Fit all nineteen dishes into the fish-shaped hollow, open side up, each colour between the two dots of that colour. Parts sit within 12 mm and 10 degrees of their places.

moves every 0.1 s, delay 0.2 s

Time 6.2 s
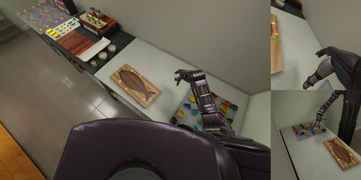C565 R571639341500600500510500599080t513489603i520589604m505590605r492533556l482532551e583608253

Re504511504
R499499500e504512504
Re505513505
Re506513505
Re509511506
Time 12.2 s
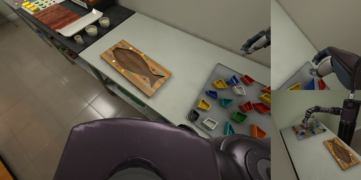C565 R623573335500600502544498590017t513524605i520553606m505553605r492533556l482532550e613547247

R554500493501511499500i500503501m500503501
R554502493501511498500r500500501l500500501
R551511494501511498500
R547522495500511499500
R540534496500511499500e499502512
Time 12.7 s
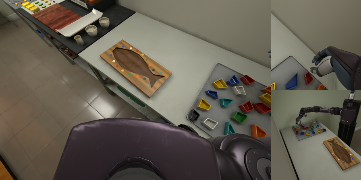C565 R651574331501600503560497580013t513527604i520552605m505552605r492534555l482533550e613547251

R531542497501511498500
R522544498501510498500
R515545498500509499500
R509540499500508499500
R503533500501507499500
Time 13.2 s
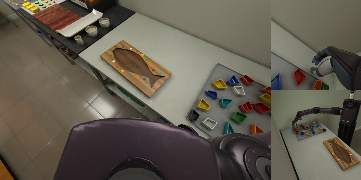C565 R669593329503600503574496567014t513526605i520552605m505553605r492534556l482533550e611552258

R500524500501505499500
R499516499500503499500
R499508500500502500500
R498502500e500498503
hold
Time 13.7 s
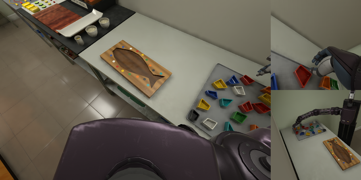C565 R671607329504600503580495560014t513526605i520552605m505553605r492534556l482533550e610556260

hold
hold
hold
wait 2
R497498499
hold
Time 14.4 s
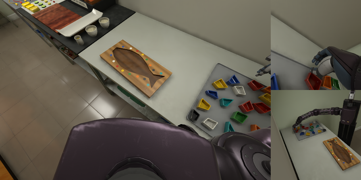C565 R671607329504600503580495559014t513526605i520552605m505553605r492534556l482533550e610554260

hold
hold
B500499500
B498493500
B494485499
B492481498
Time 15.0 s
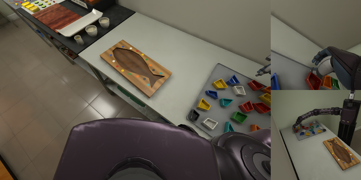C565 R671606329504600503580495559014t513526605i520552605m505553605r492534556l482533550e612554259

B494486499
hold
hold
hold
hold
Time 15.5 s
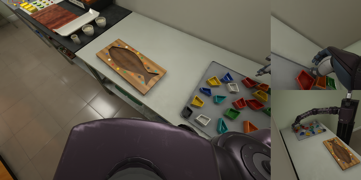C565 R670607329504600503580495560014t513526605i520552605m505553605r492534556l482533550e609554260

hold
hold
hold
hold
hold
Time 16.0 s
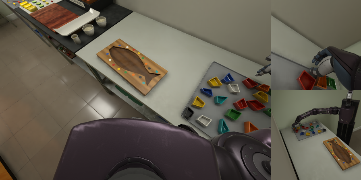C565 R671607329504600503580495559014t513526605i520552605m505553605r492534556l482533550e610554259

hold
R500499493
R501500488
R501505485
R501511487
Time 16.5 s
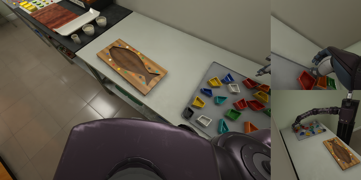C565 R671606327504600503580495559014t513526605i520552605m505553605r492534556l482533550e611554257

R500513491
R499510496500501500500
R499505498
hold
hold
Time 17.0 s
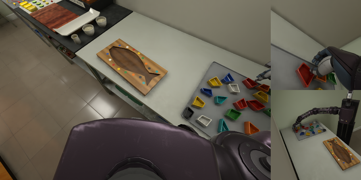C565 R672611323504600503581495559014t513526605i520552605m505553605r492534556l482533550e612555255

hold
R498506500
R498512500500499500500
R498515500
R498512500t500506500i500495500m500495500
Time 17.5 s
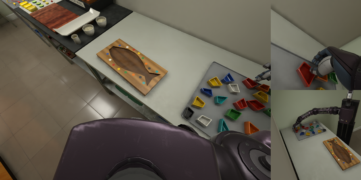C565 R672614323504600503581495559014t513526605i520552605m505553605r492534556l482533550e611556255

R498509500
R499505500t500506500i500494500m500495500
Rt500505500i500494500m500495500
Rt500505500i500494500m500495500
Rt500500499i500499500m500495500
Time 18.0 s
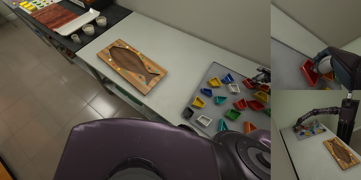C565 R672619323504600503580495559001t513532605i520546606m505547605r492534556l482533550e611557257

R498498500t500507497i499496498m500498498l500500499
R498494500t501513495i498494497m499497497r500500497l501500498
R498489500t502519493i499495497m499496496
R499481499t503518493i499497498m499494497l501500498
R499476499i499497498m500494497r500500498l501500498
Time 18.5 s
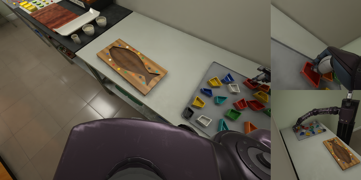C565 R672617323504600503580495559000t511532605i519542605m505545605r492534553l482533549e611557256

R498477499t504516494i499497498r500500498
R498482500i499497498r500500498l500500498
R499490500
Ri499497498r500500498l500500498
hold
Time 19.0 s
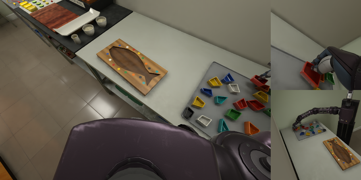C565 R672607323504600503580495559000t512533604i519542605m505545605r492534551l482533546e612554254

R498499499
R498499499i500496498r500501498l500501499
hold
R494498502
R486496504
R475494508
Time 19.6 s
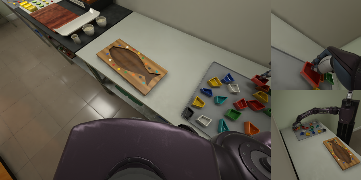C565 R672607323504600503580495559000t512533605i520542605m505545605r492534548l482534544e612553253

R464494511
R455496514500499501500
R447498516
R443499518
R442499519501499501500
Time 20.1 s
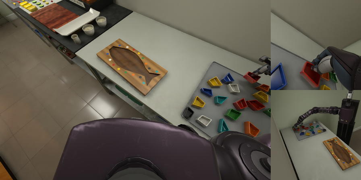C565 R656605328503600503580495560000t512533605i520542605m505545605r492535548l482534544e613552249

R442499520501499502500
R442500519500499502500e498501516
R442500519
R442499519500499501500
R442500519
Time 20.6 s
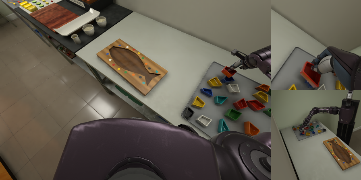C565 R627605338502600504579496561000t512533605i520542605m505545605r492535548l482534544e612553255

R442500518500499502500t505516494i499497498r499501499l500501499
R442499519e489504533
R442499519500499502500e487494536
R442500519e484482540
R441500518500499501500e480473543
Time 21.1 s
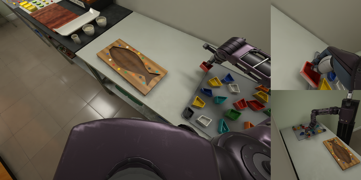C565 R598605348500600504579498562000t512533605i520542605m505545605r491535547l482535543e607555271

R442499518
R443498518501499501500
R442499519e465478542
R442499518500499502500e459472541
R442499518e453473539
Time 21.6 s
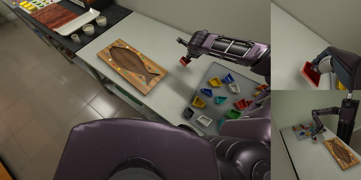C565 R569605357498600505578498563000t513533605i520542605m505545605r491535547l482535543e593544293

R442499518e449477535
R442499518500499501500e445478531
R442499518501499501500e444484526
R442498518e442489522
R443499518501499501500e445498518
